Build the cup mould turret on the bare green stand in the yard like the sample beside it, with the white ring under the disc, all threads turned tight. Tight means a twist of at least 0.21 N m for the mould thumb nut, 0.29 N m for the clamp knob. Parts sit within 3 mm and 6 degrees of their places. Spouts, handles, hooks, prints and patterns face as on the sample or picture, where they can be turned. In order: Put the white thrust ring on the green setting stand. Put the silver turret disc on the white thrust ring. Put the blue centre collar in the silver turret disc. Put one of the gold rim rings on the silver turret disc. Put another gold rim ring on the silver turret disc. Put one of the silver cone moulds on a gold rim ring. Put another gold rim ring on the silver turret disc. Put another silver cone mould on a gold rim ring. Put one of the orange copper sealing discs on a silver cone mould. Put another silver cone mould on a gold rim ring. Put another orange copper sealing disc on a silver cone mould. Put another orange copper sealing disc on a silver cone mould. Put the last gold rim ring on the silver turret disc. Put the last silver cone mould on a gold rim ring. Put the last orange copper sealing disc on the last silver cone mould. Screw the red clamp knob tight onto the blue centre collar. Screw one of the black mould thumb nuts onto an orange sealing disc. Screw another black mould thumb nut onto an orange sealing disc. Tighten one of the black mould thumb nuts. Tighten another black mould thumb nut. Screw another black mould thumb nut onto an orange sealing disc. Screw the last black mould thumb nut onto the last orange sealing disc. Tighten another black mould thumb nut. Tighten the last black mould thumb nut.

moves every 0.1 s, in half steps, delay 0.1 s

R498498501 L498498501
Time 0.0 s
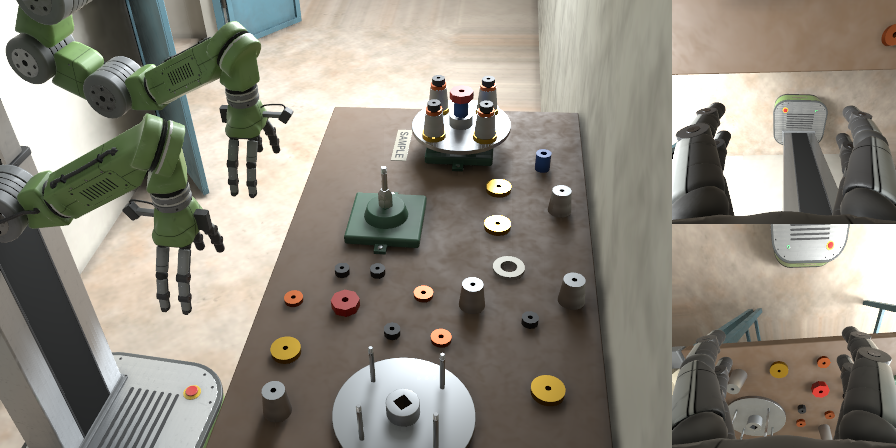C539 R422707473500600500523500597126t518426647i518574647m482574647r482426647e351672482 L441707548500600500477500403126t518574647i518426647m482426647r482574647e374671574

R498494501 L497494500
R497482500e500484500 L497482500e500484500
R497466500e500468500 L497466500e500468500
R497450500e502452499 L498450501e502452499
R498446501e503448500 L498446501e502448499
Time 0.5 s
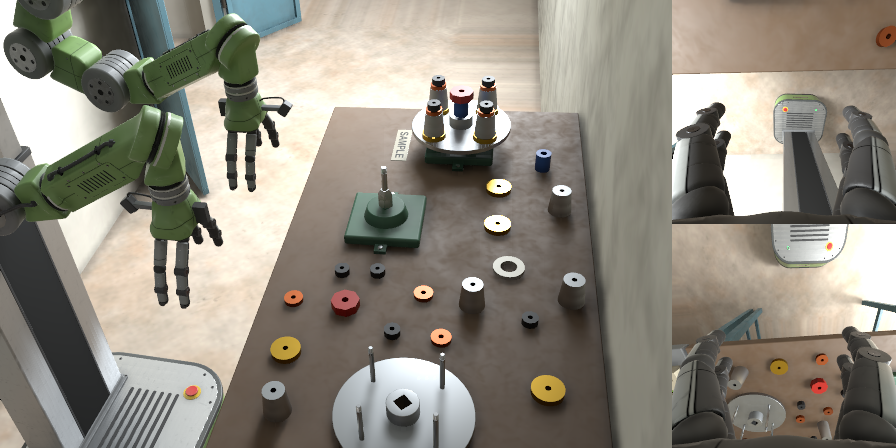C539 R422700473500600500523500597126t518426647i518574647m482574647r482426647e351666482 L441700548500600500477500403126t518574647i518426647m482426647r482574647e374665574

R498446501e502450499 L498448501e502450499
R498450501e502452499 L497450500e500452500
R497452500e500452500 L497450500e500452500
R497454500e500454500 L498454501e500454500
R497464500e500462500 L498464501e500462500
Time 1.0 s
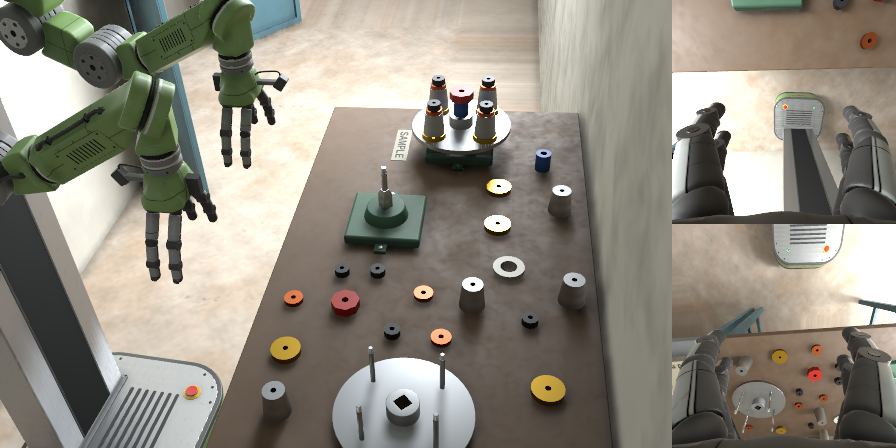C539 R422688473500600500523500597126t518426647i518574647m482574647r482426647e351653482 L441688548500600500477500403126t518574647i518426647m482426647r482574647e374653574

R498480501e500478500 L498480501e500478500
Re500494500
hold
hold
hold
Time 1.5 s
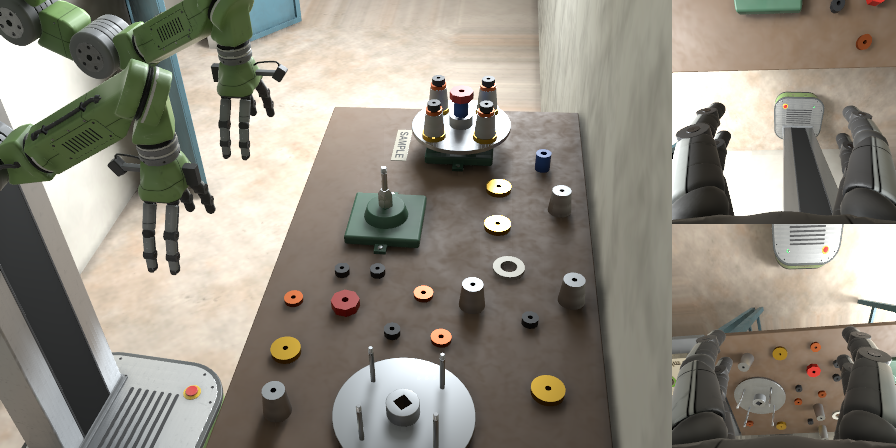C539 R422685473500600500523500597126t518426647i518574647m482574647r482426647e351650482 L442685548500600500477500403126t518574647i518426647m482426647r482574647e374650574

R497498500
B503502498
L497498500 B509507492
B517515483
B525522475
B533528468
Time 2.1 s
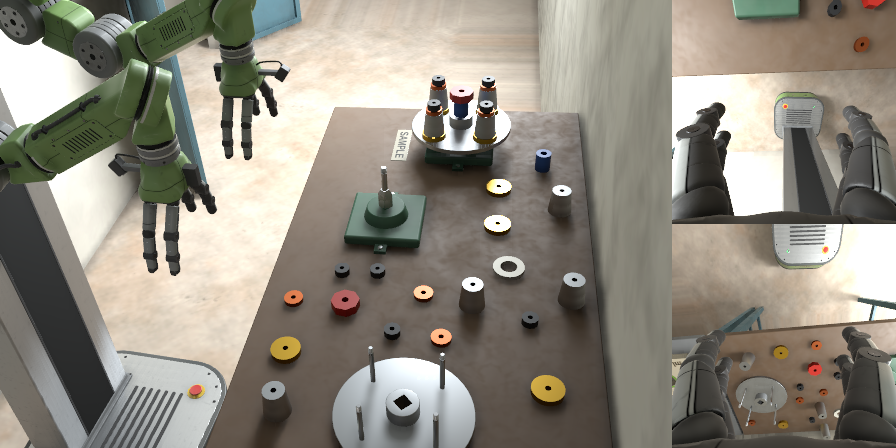C539 R424685472500600500526500597126t518426647i518574647m482574647r482426647e356650485 L445685546501600500474500403126t518574647i518426647m482426647r482574647e383650576

B541533463
B546538457
B551541453
B554544449
B556545448
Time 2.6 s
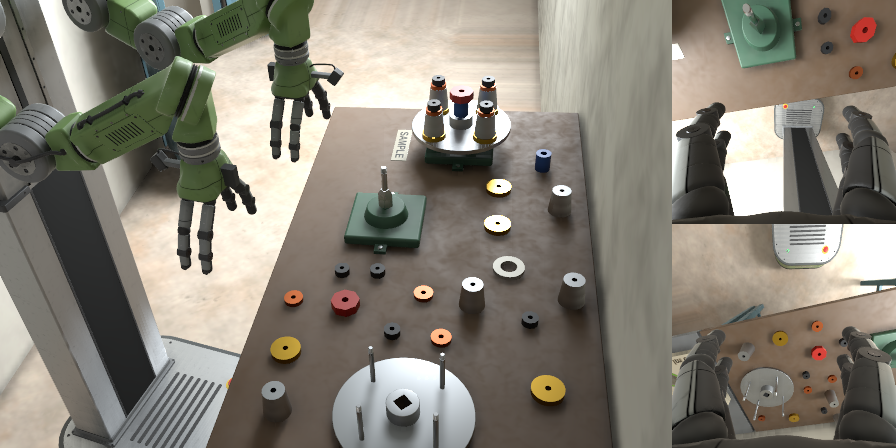C539 R442685471500600500540500592126t518426647i518574647m482574647r482426647e376650493 L473685541500600500460500408126t518574647i518426647m482426647r482574647e416650579

B556545447
B555544448
B552542450
B549539454
B544536459
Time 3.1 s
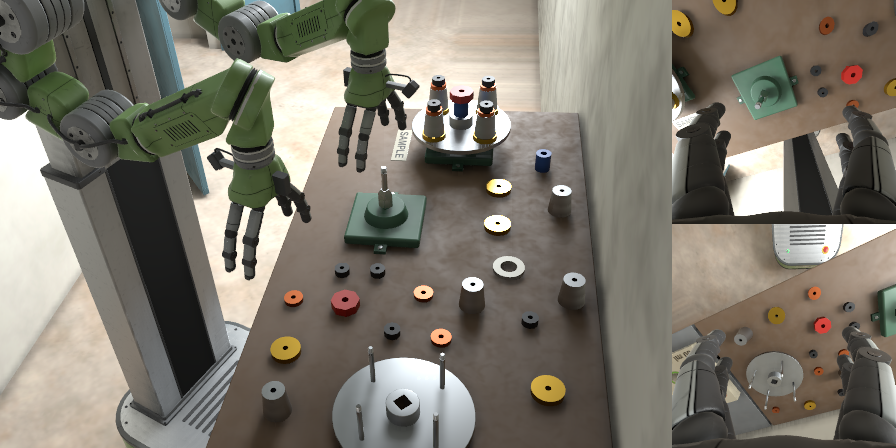C539 R461685465500600500556500583126t518426647i518574647m482574647r482426647e399650499 L505685528500600500444500417126t518574647i518426647m482426647r482574647e455650576

B538531464
B530525471
B522519478
B514513486
hold
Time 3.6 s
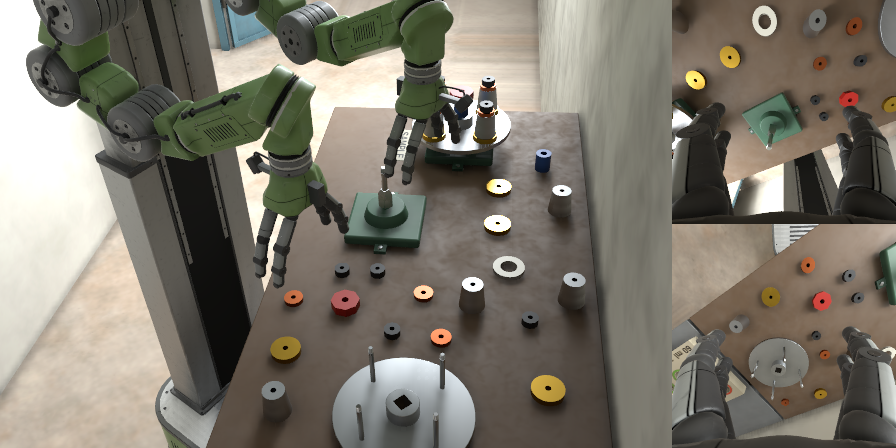C539 R472685460500600500564500576126t518426647i518574647m482574647r482426647e412650501 L523685518500600500436500424126t518574647i518426647m482426647r482574647e474650572

hold
hold
hold
hold
hold
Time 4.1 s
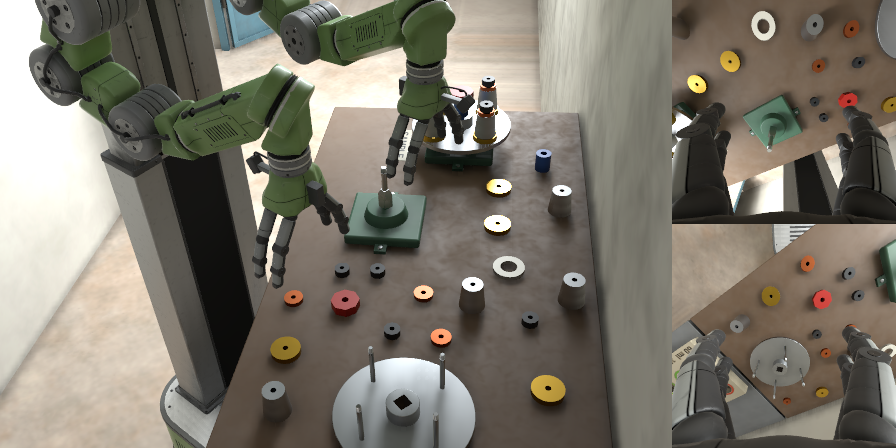C539 R471685460500600500565500576126t518426647i518574647m482574647r482426647e412650501 L522685518500600500435500424126t518574647i518426647m482426647r482574647e475650572

hold
hold
hold
hold
hold
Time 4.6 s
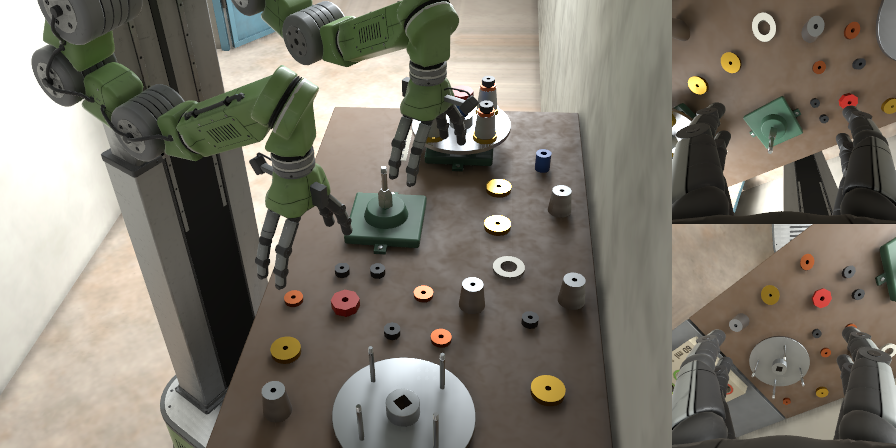C539 R472685460500600500565500576126t518426647i518574647m482574647r482426647e412650501 L523685518500600500435500424126t518574647i518426647m482426647r482574647e475650572

hold
hold
hold
hold
hold
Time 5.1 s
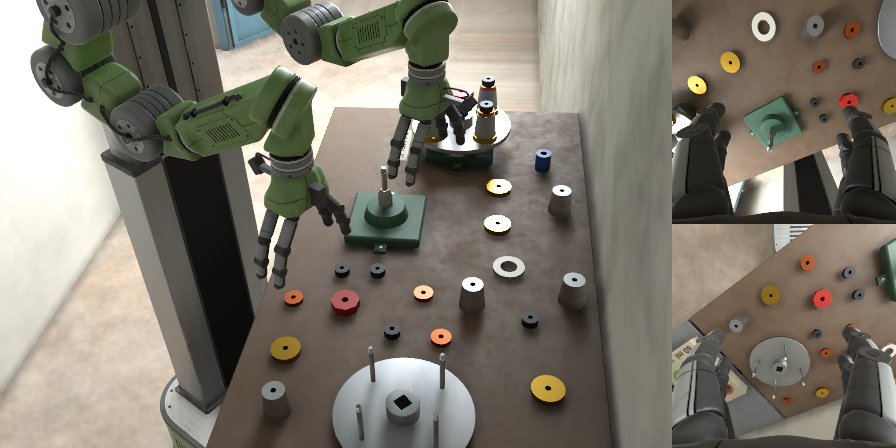C539 R472685460500600500565500576126t518426647i518574647m482574647r482426647e412650501 L523685517500600500435500424126t518574647i518426647m482426647r482574647e475650572

hold
hold
hold
hold
R503498497500498500500t500505500i500495500m500495500r500505500 L503502500t500494500i500506500m500506500r500494500
R506498492500496500500t500511500i500489500m500489500r500511500 L506504498t500489500i500511500m500511500r500489500
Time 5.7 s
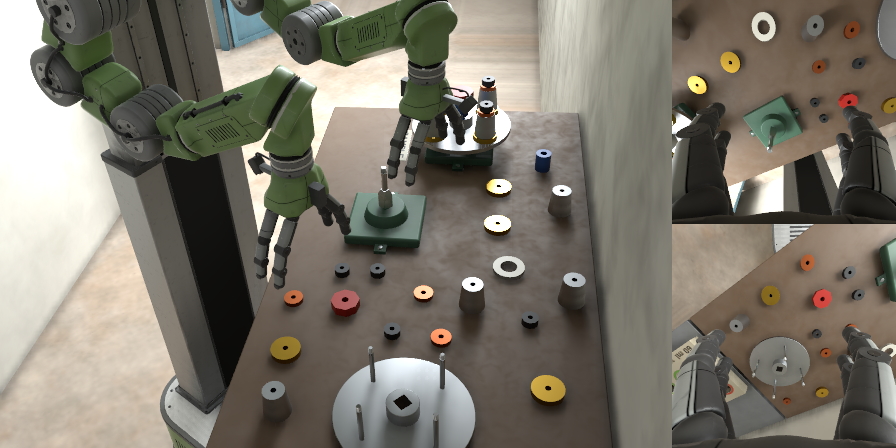C539 R472685460500600500565500576126t518426647i518574647m482574647r482426647e413650501 L523685517500600500435500424126t518574647i518426647m482426647r482574647e475650572

R512498484499494498500t500511500i500489500m500489500r500511500 L512508495t500488500i500512500m500512500r500488500
R520500477499490498500t500510499i500489499m500489499r500511499 L517512495t500491500i500511500m500511500r500489500
R528502468500486500500t500507500i500489500m500489500r500511500 L525518492t500494500i500511500m500511500r500489500e515506487
R534504460500482500500t500505500i500489500m500489500r500511500 L529524488t500495500i500511500m500511500r500489500e517506485
R541508450500480500500t500505500i500488500m500488500r500512500e524498479 L536530484t500495500i500511500m500511500r500489500e521508482
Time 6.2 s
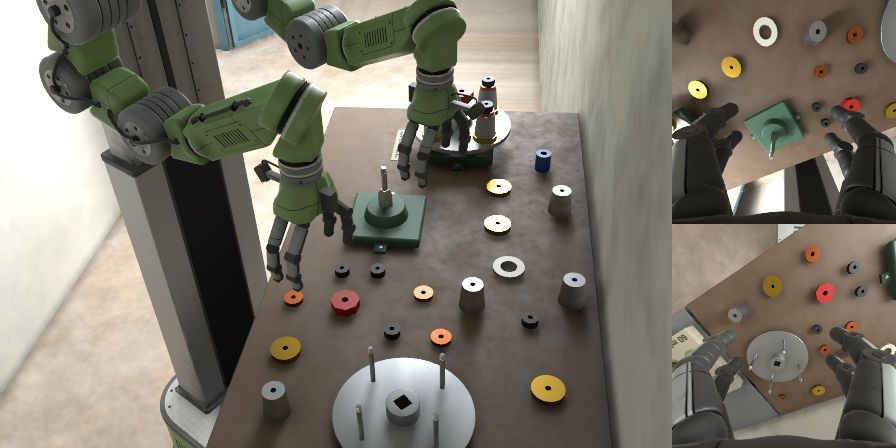C539 R477686454500600500558500581098t518442647i518556647m482556647r482444647e420649495 L527689516500600500435500424098t518558647i518444647m482444647r482556647e479651569

R547512445499476498500t500506500i500489500m500489500r500511500 L541536483t500493499i500511498m500511498r500489498e525508480
R552518441499476498500t500508500i500490500m500490500r500510500e530492474 L545542484t500492500i500511494m500511494r500489494e527508479
R552526441499474498500t500508500i500495500m500495500r500505500 L546548483t500492500i500512489m500512489r500488489
R550536442499476498500t500509500i500497500m500497500r500503500 L545552482t500491498i500506493m500506493r500494493
R546542443499476498500t500498500i500498500m500498500r500502500 L544556483t500491494i500504493m500504493r500496493
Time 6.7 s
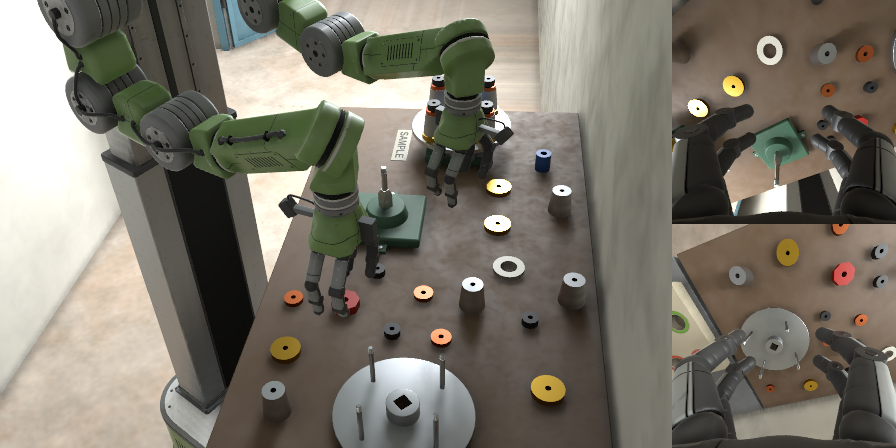C539 R490691439500600500539500592074t518452647i518542647m482542647r482458647e432647484 L539699511499600501435500424069t518548647i518463639m482463639r482537639e486654563

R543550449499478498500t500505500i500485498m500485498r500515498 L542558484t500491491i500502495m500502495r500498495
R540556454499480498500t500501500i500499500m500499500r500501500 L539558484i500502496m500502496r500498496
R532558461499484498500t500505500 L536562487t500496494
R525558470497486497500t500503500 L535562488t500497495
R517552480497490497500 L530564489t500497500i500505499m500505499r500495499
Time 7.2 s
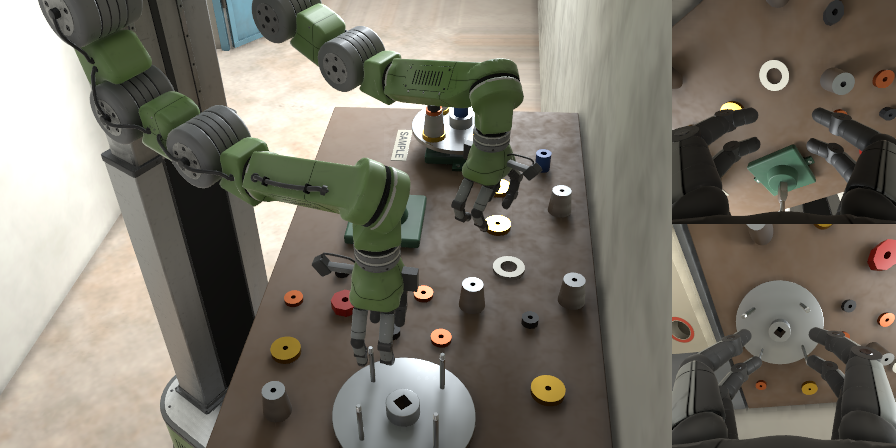C539 R500704427499600501523499597066t518457647i518539647m482539647r482461647e441648475 L550715506499600501435500424054t518536636i518466633m482466633r482534633e494659558

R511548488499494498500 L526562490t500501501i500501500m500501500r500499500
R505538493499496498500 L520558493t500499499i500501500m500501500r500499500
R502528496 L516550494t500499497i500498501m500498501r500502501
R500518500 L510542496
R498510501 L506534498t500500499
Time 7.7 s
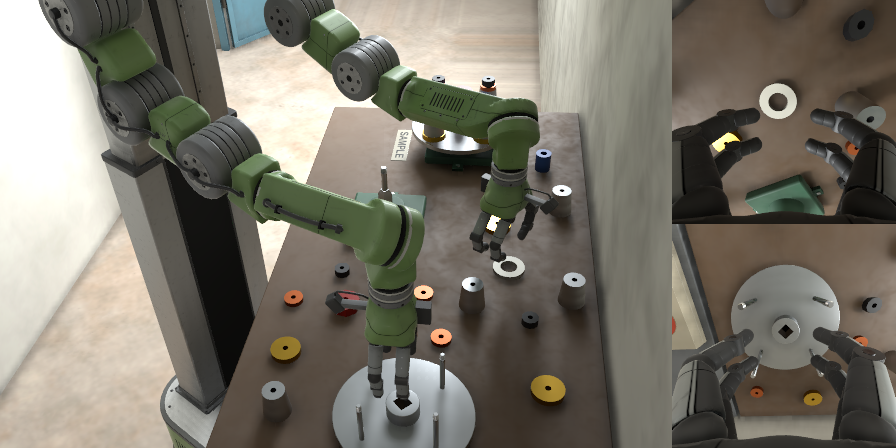C539 R503715424500600500518500598066t518459647i518541647m482541647r482459647e443651473 L556730504499600501435500424051t518534634i518467633m482467633r482533633e498661554

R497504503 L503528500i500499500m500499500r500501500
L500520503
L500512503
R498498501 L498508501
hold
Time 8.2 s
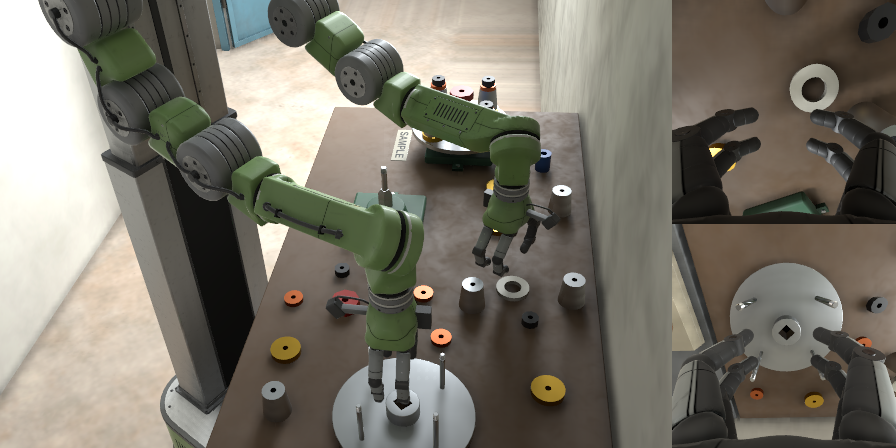C539 R503716424500600500518500598066t518459647i518541647m482541647r482459647e443651474 L557736504500600500435500424052t518534633i518466634m482466634r482534634e499662554

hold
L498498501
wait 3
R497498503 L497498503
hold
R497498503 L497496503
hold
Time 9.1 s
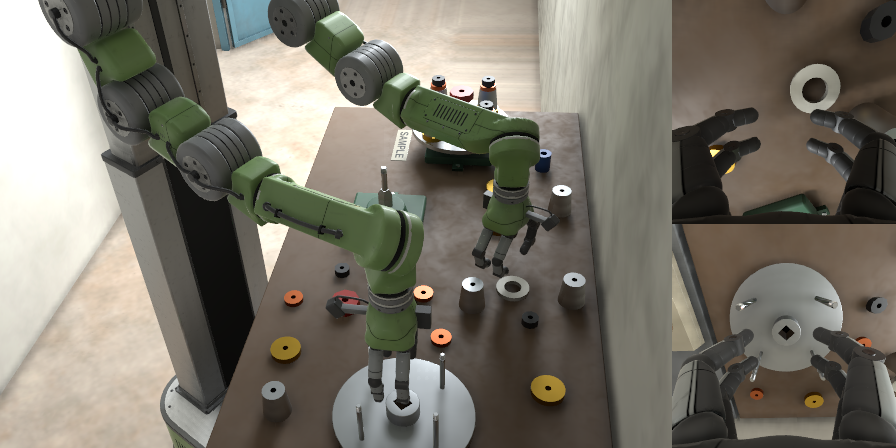C539 R503716424500600500518500598066t518459647i518541647m482541647r482459647e443651474 L557736504500600500435500424052t518534633i518466634m482466634r482534634e499663554

hold
hold
Re503488497 L500486500500498500500e505480496
L499472496500496500500e505478493
L501454483500486500500
L499452472500476500500
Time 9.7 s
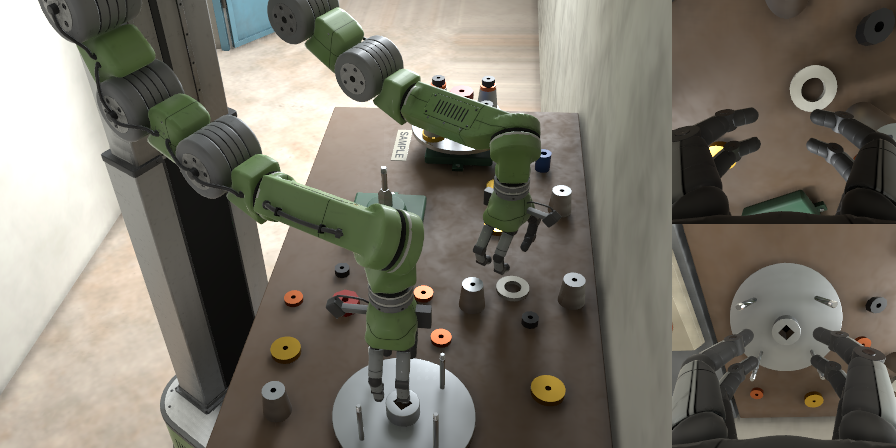C539 R503716424500600500518500598066t518459647i518541647m482541647r482459647e443650474 L557733503500600500437500423052t518534633i518466634m482466634r482534634e499660553

L503464458500468500500
L502496453500464500500
L503526458500466500500
R498498501 L501544467500474500500
L500542484499486498500
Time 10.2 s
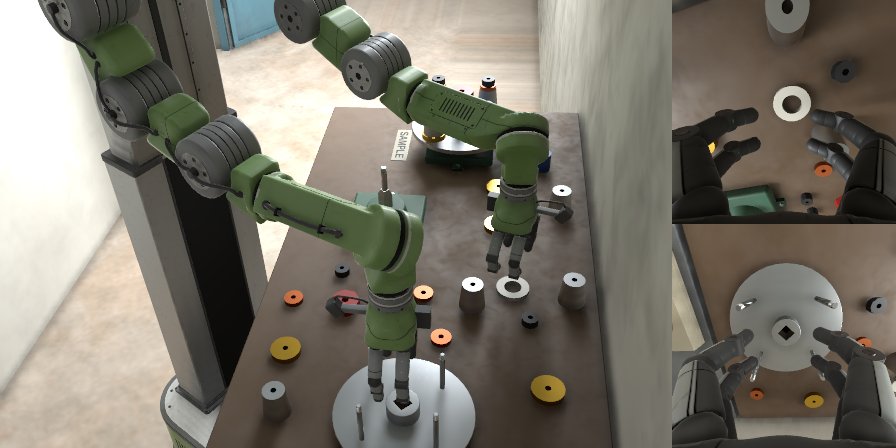C539 R503716424500600500518500598066t518459647i518541647m482541647r482459647e443650474 L558731492500600501461500408052t518534633i518466634m482466634r482534634e504656545

L499530496499494498500
L498514501
hold
hold
hold
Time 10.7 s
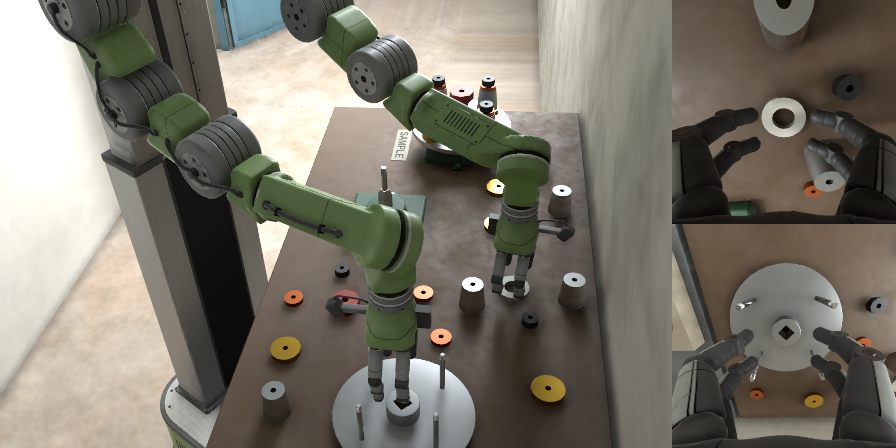C539 R503716424500600500518500598066t518459647i518541647m482541647r482459647e443650474 L558736491500600500465500406052t518534633i518466634m482466634r482534634e504656544

L498508501
L497518503
L497526503
L498528501
L498524501
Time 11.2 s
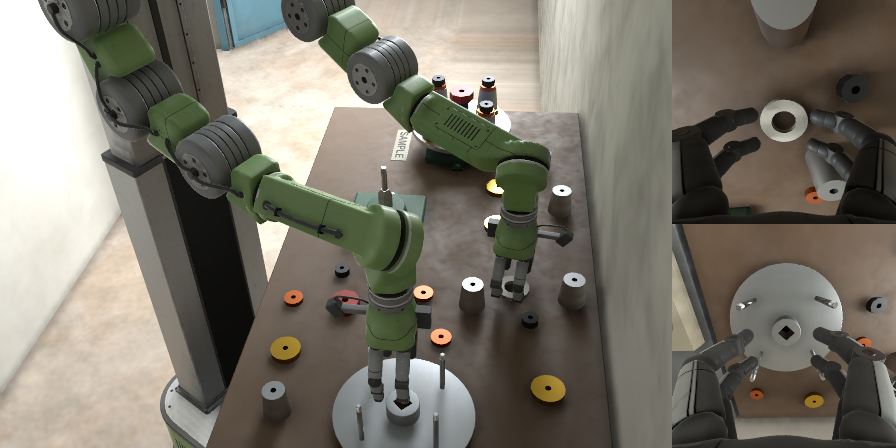C539 R503716424500600500518500598066t518459647i518541647m482541647r482459647e443650474 L558740491500600500465500406052t518534633i518466634m482466634r482534634e505656543

L497516503
L497508503
hold
hold
hold
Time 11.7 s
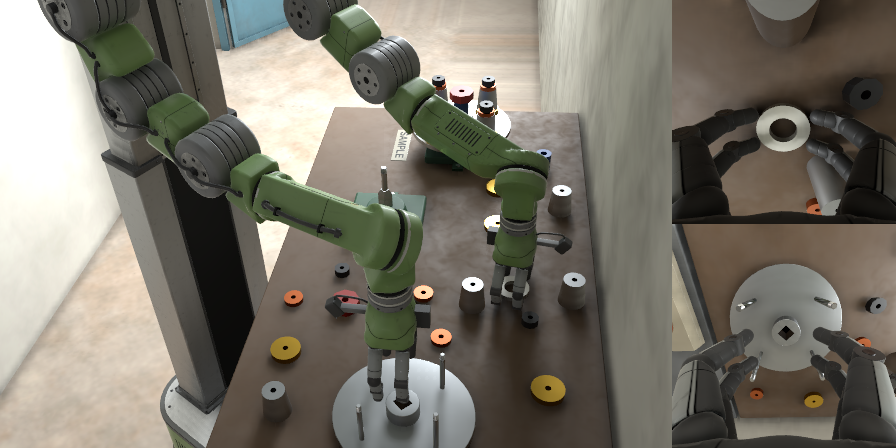C539 R503716424500600500518500598066t518459647i518541647m482541647r482459647e443650474 L558743491500600500465500406052t518534633i518466633m482466633r482534633e506656542

L498506504t500495497i500505497m500505497r500495497
L498508504r500495498
Li500505498m500505498
Li500505500m500505500r500495500
Li500505500m500505500r500495500
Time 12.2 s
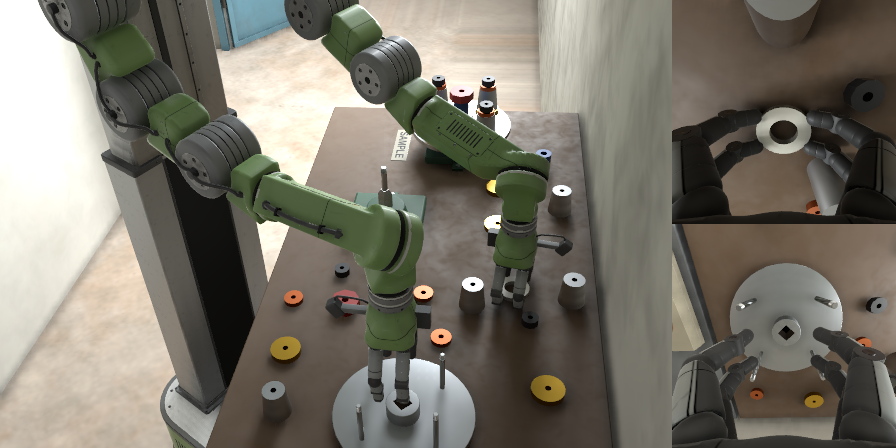C539 R503716424500600500518500598066t518459647i518541647m482541647r482459647e443650474 L558744490500600500465500406043t518529630i518471630m482471630r482529630e506656542

Lt500504502i500500501m500500501r500498500
Lt500494499i500503499m500503499r500497499
Lt500490498i500507497m500507497r500492497
Lt500488497i500511496m500511496r500489496
L498500504i500511496m500511496
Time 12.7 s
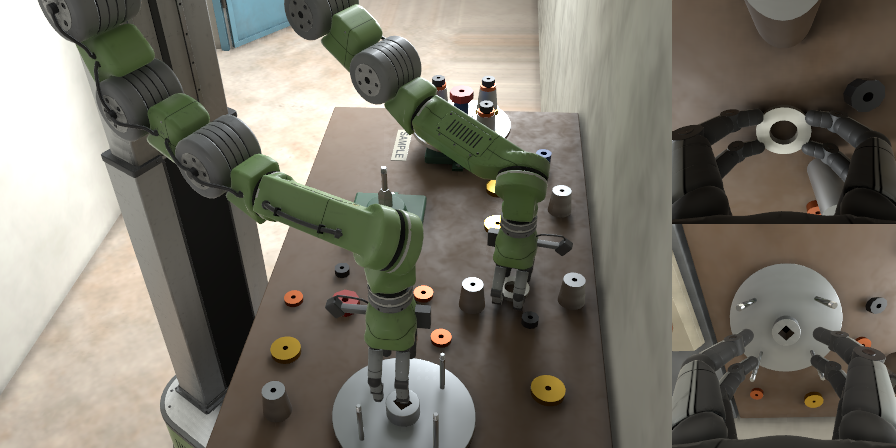C539 R503716424500600500518500598066t518459647i518541647m482541647r482459647e443650474 L558744490500600500465500406040t518528631i518472630m482472630r482527630e506656542

L498490504t500491497
L498474504
L497448503
L497428503
L491422508
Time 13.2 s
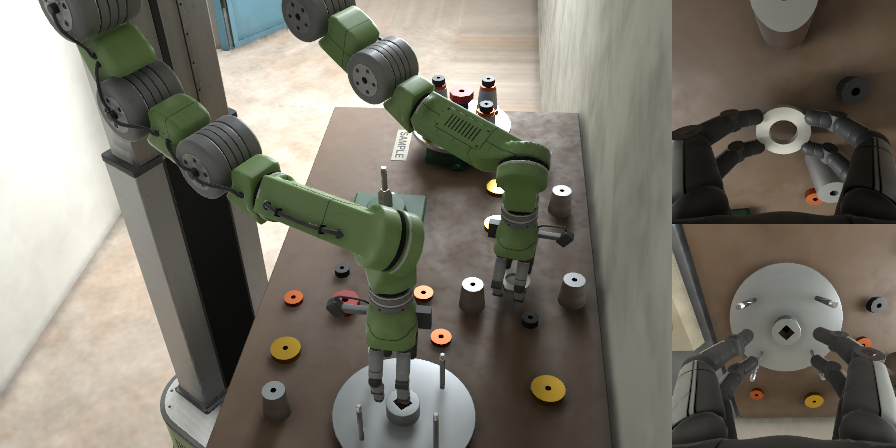C539 R503716424500600500518500598066t518459647i518541647m482541647r482459647e443650474 L558735491500600500465500406040t519528631i518472630m482472630r482527630e504656545

L485426516
L467442532
L449454551
L429458571
L417452584501502502500
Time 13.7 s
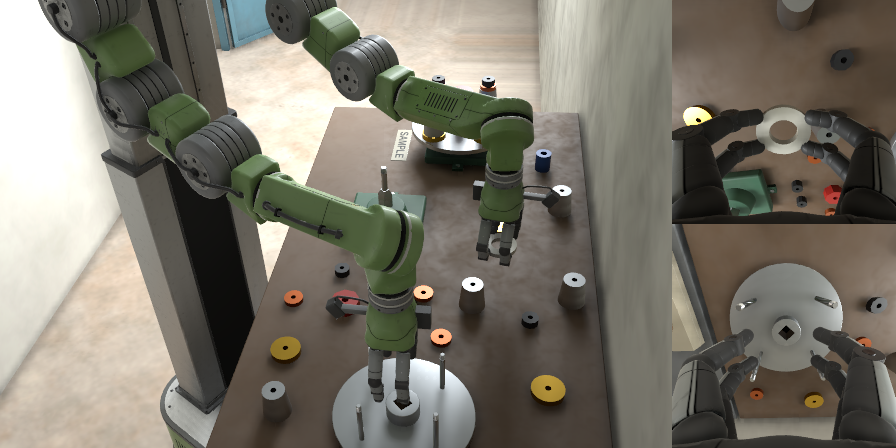C539 R503716424500600500518500598066t518459647i518541647m482541647r482459647e443650474 L549721500501600499465500406040t519528631i518472630m482472630r482527630e493660555

L409452591
L408452589
L408458589
L406462590503502503500
L406466593
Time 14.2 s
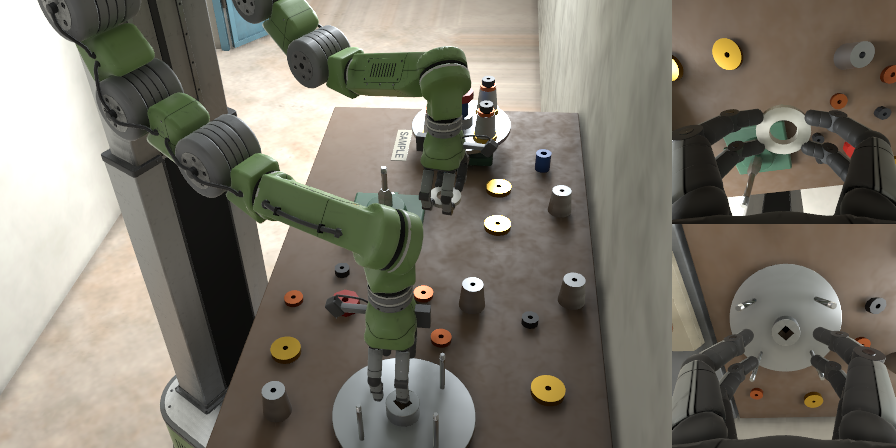C539 R503716424500600500518500598066t518459647i518541647m482541647r482459647e443650474 L526709522501600499464499407040t519528631i518472630m482472630r482527630e472662577

L409466591
L417470581501502502500
L429478568
L446500553
L461520540
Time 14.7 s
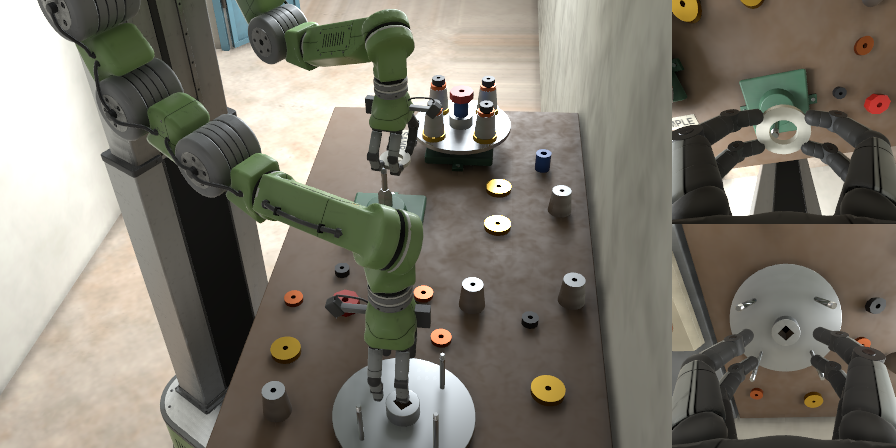C539 R503716424500600500518500598066t518459647i518541647m482541647r482459647e443650473 L507703541501600499463499407040t519528631i518472630m482472630r482527630e454658595

Re502498499 L476526524e482514519
Re502496499 L488522511e494518508
Re500496500 L495514504e500512500
L497504503501500502500e502502499
Le503498497
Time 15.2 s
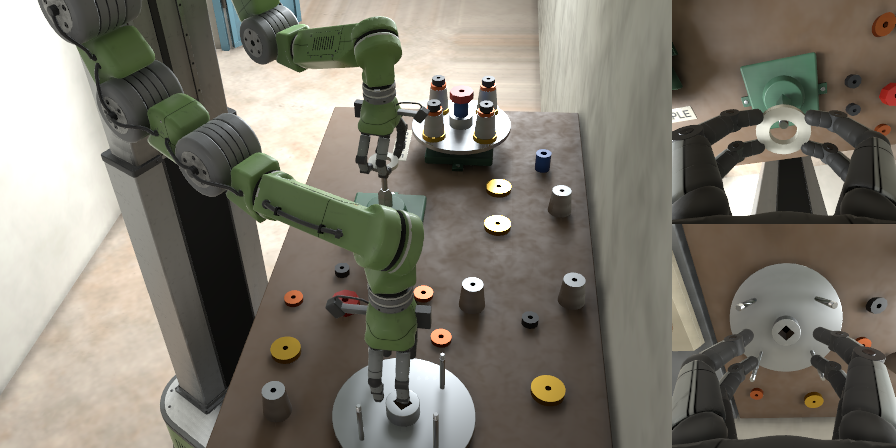C539 R503716424500600500518500598066t518459647i518541647m482541647r482459647e443649473 L504707544500600500463500407040t519528631i518472630m482472630r482527630e451661598

hold
L498502501
L498512501
R498498501 L498526501
L498546501
L498558501
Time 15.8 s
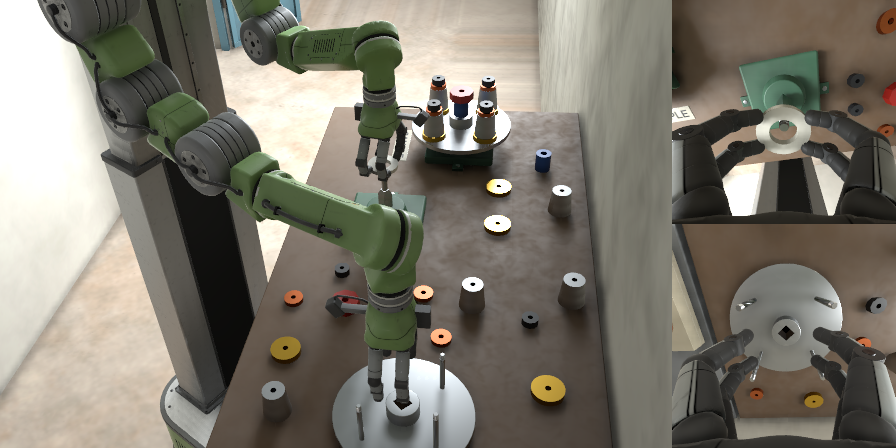C539 R503716424500600500518500598066t518459647i518541647m482541647r482459647e443649473 L503711544500600500463500407040t519528631i518472630m482472630r482527630e451663598

L498554501
L498540501
L498526501
L498520501t500490496
L498516501
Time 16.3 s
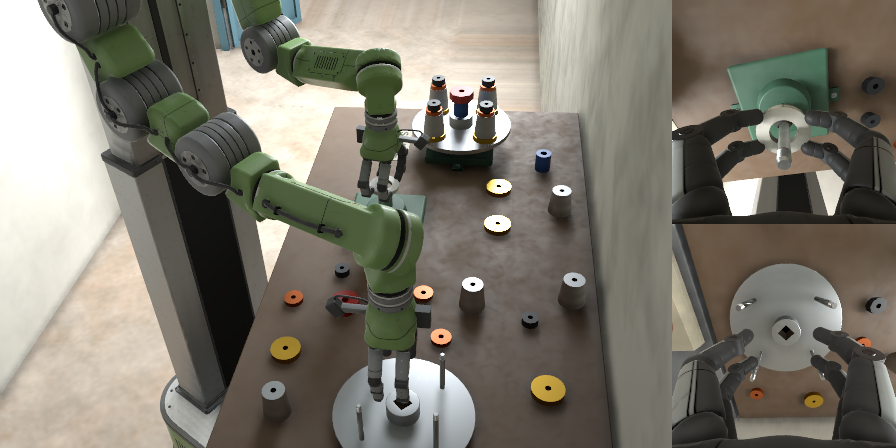C539 R503716424500600500518500598066t518459647i518541647m482541647r482459647e443649474 L504722544499600500463500407040t519528631i518472630m482472630r482527630e450667599

L497518503
L498526501
L498534501
L498532501499500498500
L498524501
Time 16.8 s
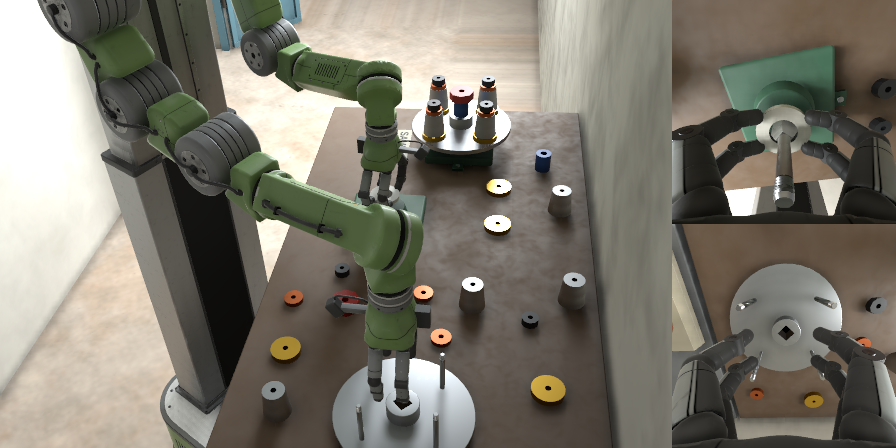C539 R503716424500600500518500598066t518459647i518541647m482541647r482459647e443649473 L503729544499600500463500407040t519528631i518472630m482472630r482527630e450669599

L498512501
L498504501
hold
L498502501
Lt500491496m500511497r500491497
Lt500496502i500505503m500505504r500497504
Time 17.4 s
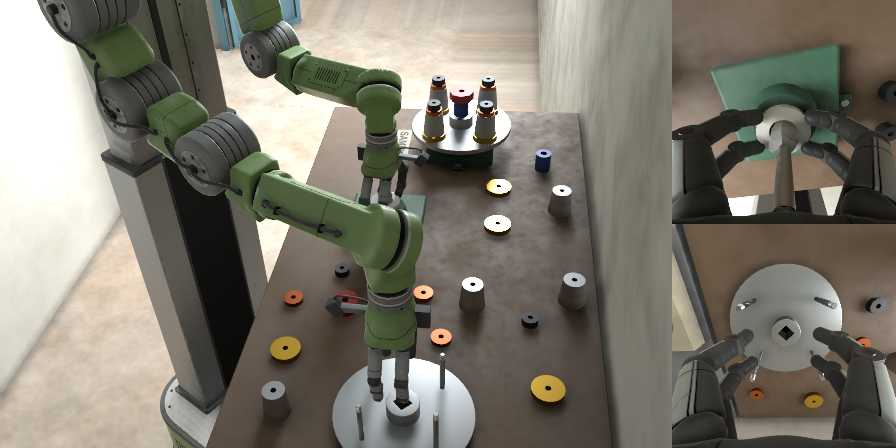C539 R503716424500600500518500598066t518459647i518541647m482541647r482459647e443649473 L504731544500600500463500407040t519528631i518472630m482472630r482527630e449669599

Lt500509512i500488515m500488515r500514515
Lt500528516i500467517m500466517r500535517
Lt500541512i500458511m500457511r500543511
Li500463505m500463505r500533504
Lt500518499i500483499m500466501
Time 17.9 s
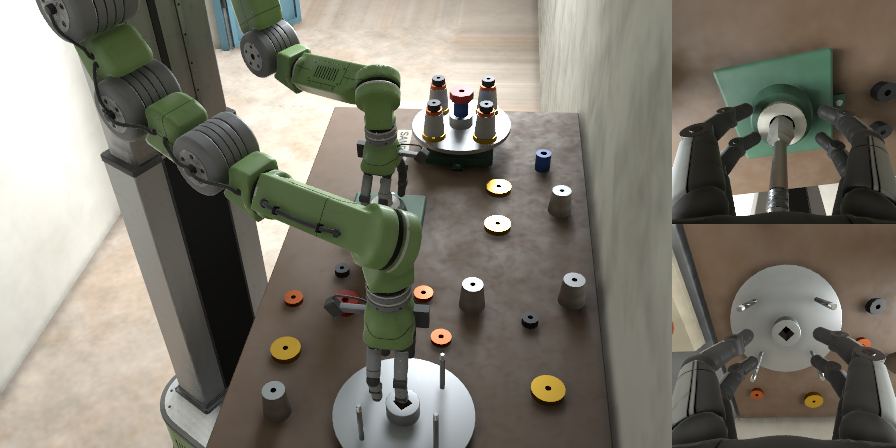C539 R502716424500600500518500598066t518459647i518541647m482541647r482459647e443649473 L503729542501600500463501407106t519560648i518439648m482458648r482563648e450669599

Lt500509498i500492499m500482497r500507499
Lr500504499
hold
L497500503t500495500i500503500m500503500r500498500
R505502503 L497492503t500486500i500509500m500510500r500492500
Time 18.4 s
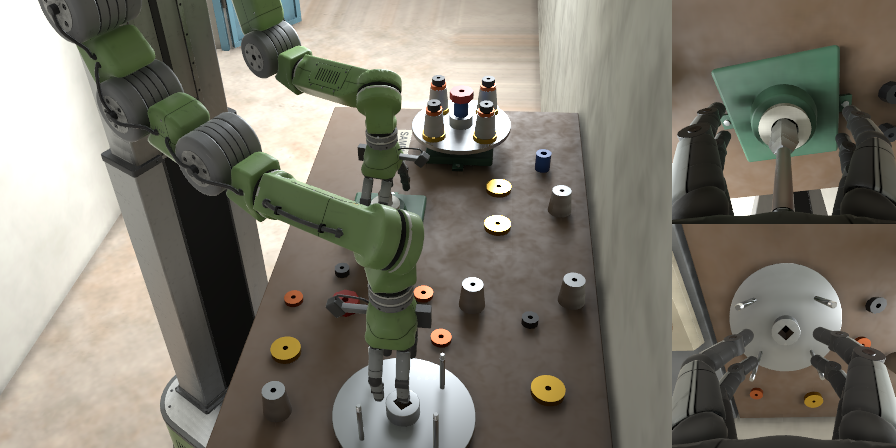C539 R503716424500600500518500598066t518459647i518541647m482541647r482459647e443649474 L504731544500600500463500407126t519574646i518426647m482426646r482574647e450669599

R512510505 L497480503i500511500m500512500r500488500
R511528506 L498458501t500490500i500510500m500511500r500489500
R504548505 L500436500t500495500i500510499m500511500r500490499
R500562503 L498418501t500496500i500510499m500512500r500489499
R498566501 L500412500t500496500i500510500m500512500r500489500
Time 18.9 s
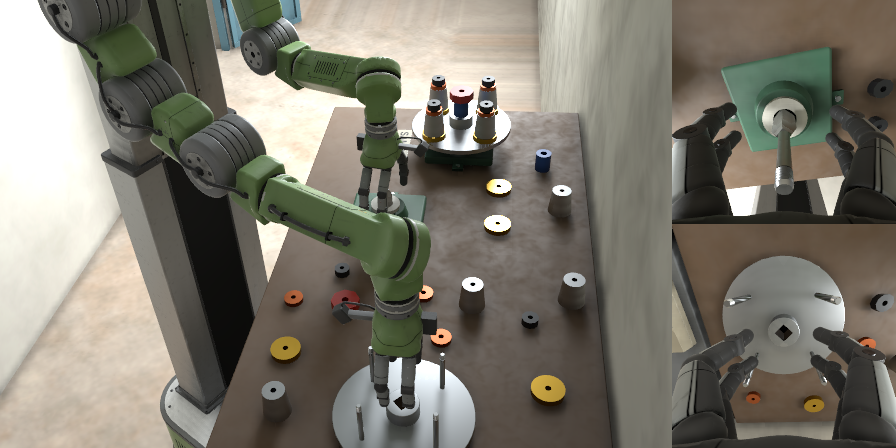C539 R505723425500600500518500598066t518459647i518541647m482541647r482459647e445651473 L504722544500600499463500407099t519557647i518442647m482443647r482558647e450666599

R498558501 L505422493t500495500i500512500m500512500r500488500
R498546501 L514440485501496502500t500493500i500512500m500512500r500487500
R500530500 L527464473501492502500t500492500i500512500m500512500r500488500
R498520501 L542482460500488500500t500492500i500512500m500512500r500488500
L554500450500486500500t500492500i500512500m500512500r500488500
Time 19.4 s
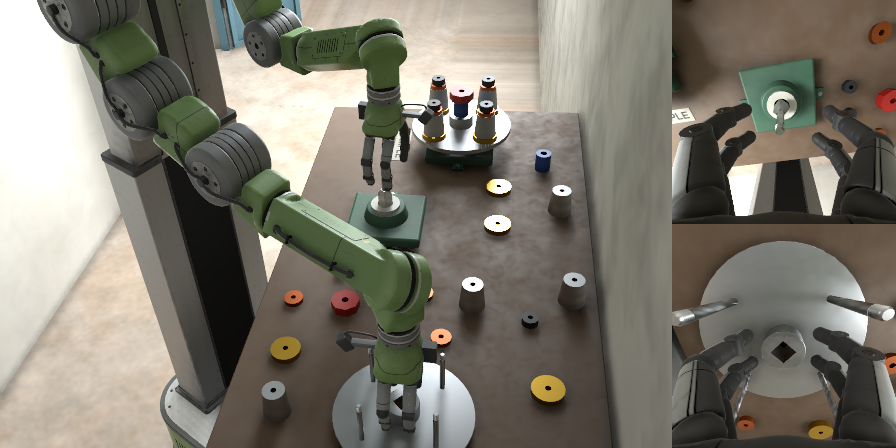C539 R505735425500600500518500598066t518459647i518541647m482541647r482459647e447653472 L508706540500600500466500406073t519548647i518459647m482461647r482540647e456662592

R498502501 L560508447502486499500t500491500i500512500m500512500r500488500
L558512463500486500500t500491500i500512500m500511500r500488500
L556512485499488498500t500488500i500505500m500506500r500495500
L561512515499486498500t500488500i500505500m500504500r500495500
L571514541499484498500t500488500i500503500
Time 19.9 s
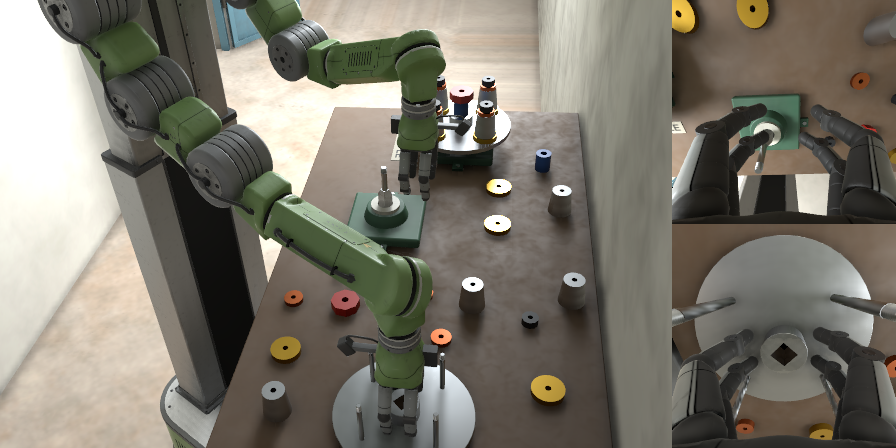C539 R505736425500600500518500598066t518459647i518541647m482541647r482459647e447653472 L523709531500600500477500403044t519533647i518474647m482476647r482525647e468664581

L581516562499482498500t500498499i500507499m500506499r500493499
L589520571500480497500t500498500i500502500m500501500r500499500
L593520575502478499500t500498499i500502499m500502499r500498499
L594520577502478499500t500492499i500507498m500507498r500493498
L594520577500478497500t500497500i500499500m500498500r500502500
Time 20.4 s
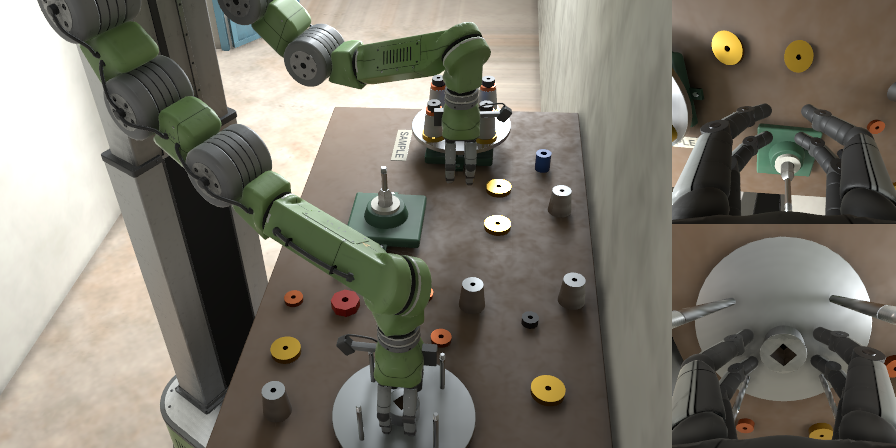C539 R505736425500600500518500598066t518459647i518541647m482541647r482459647e447653472 L545714547499600500495500400031t519525646i518478646m482479646r482521646e478665579

L593522575500478497500t500498499i500504499m500503499r500497499
L591520577500478497500t500502501i500496501m500495501r500505501
L593518578502478499500r500503501
L594520577502478499500i500496501
L593520575500478497500
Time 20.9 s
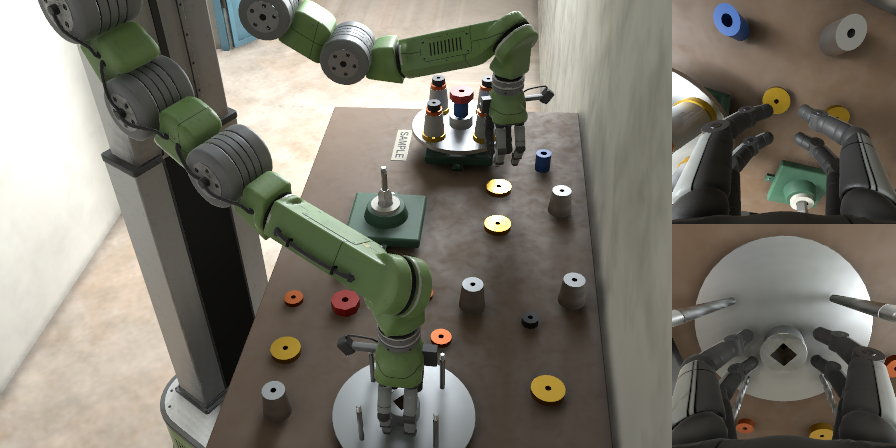C539 R505736425500600500518500598066t518459647i518541647m482541647r482459647e447653472 L569719567499600500514500401029t519523647i518479646m482478646r482522646e496664580

L585518569500480497500
L574516560500482497500
L555520545502488496500
L538524531502492496500
L519522515502494499500
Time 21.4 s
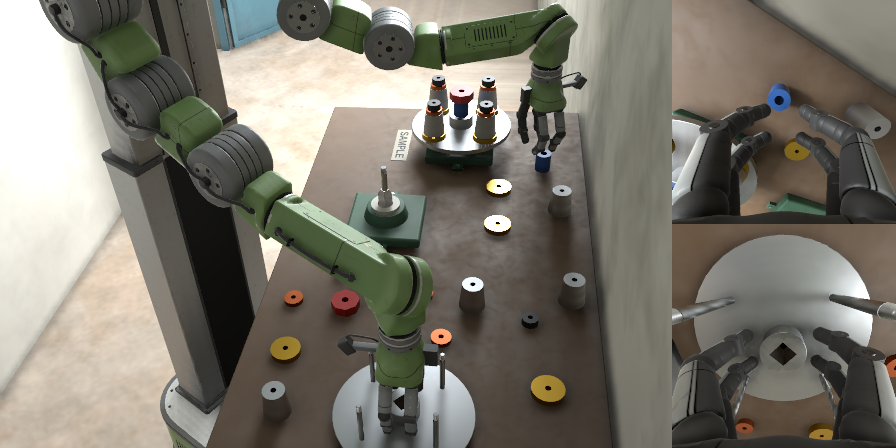C539 R505736425500600500518500598066t518459647i518541647m482541647r482459647e447653472 L588725582499600500529500404030t519523647i518477646m482477646r482522646e511660584

L508516506
hold
L497502500
hold
hold
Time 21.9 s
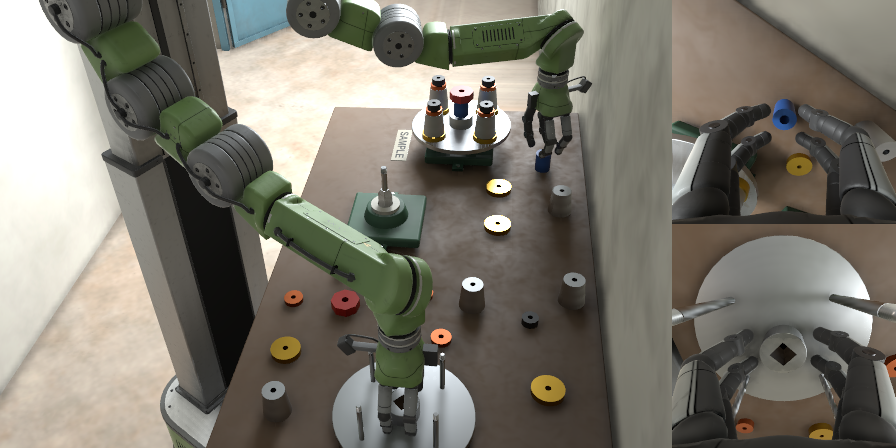C539 R505736425500600500518500598066t518459647i518541647m482541647r482459647e447653472 L590728583500600500531500405030t519523647i518477646m482477646r482522646e513660585

hold
hold
L496498498
R496498498
hold
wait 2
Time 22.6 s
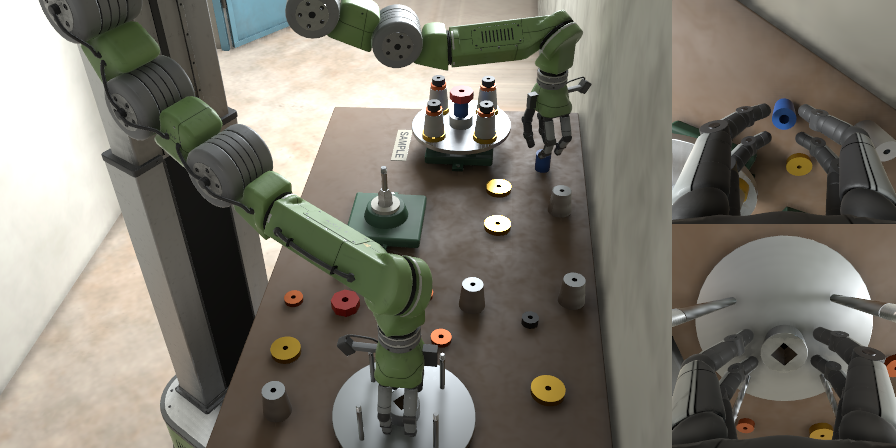C539 R505736425500600500518500598066t518459647i518541647m482541647r482459647e447653472 L590728583500600500531500405030t519523647i518477646m482477646r482522646e513660584

Rt500505500i500495500m500495500r500505500
R497500500500498500500
Rt500505500i500495500m500495500r500505500
R496498501500500500500t500505500i500495500m500495500r500505500
Rt500505500i500495500m500495500r500505500
Rt500505500i500495500m500495500r500505500
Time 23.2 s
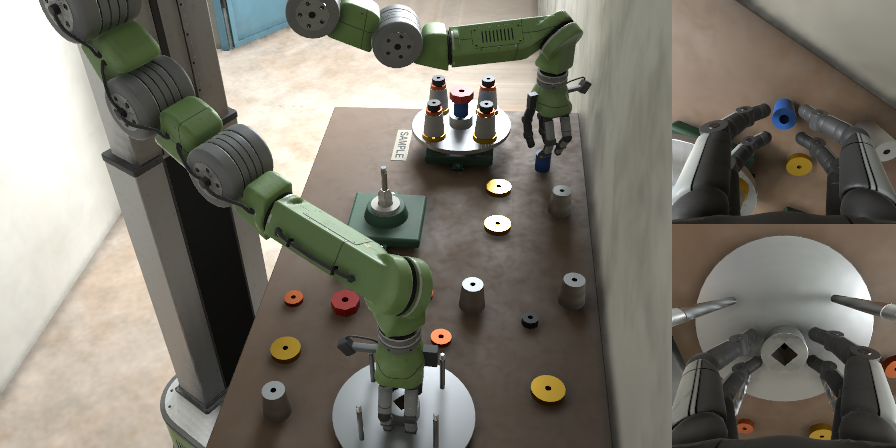C539 R505736425500600500518500598052t518466647i518534647m482534647r482466647e447653472 L590728583500600500531500405030t519523647i518477646m482477646r482522646e513660584

Rt500505500i500495500m500495500r500505500
Rt500506500i500495500m500495500r500505500
Rt500506500i500495500m500495500r500505500
Rt500506500i500494500m500494500r500506500
Rt500506500i500494500m500494500r500506500
